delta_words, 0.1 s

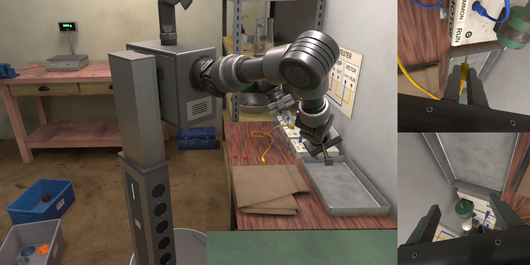R 442 517 950, 49 67 56, -82 57 4, 77. L 385 523 1206, 43 79 -43, 87 -50 -4, 11. Base. Camera 672, -1 41 91, 100 3 0

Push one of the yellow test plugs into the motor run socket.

L right 18 down 8 near 4 tipnear 11 ccw 20 tipleft 4 close 11 B500500500
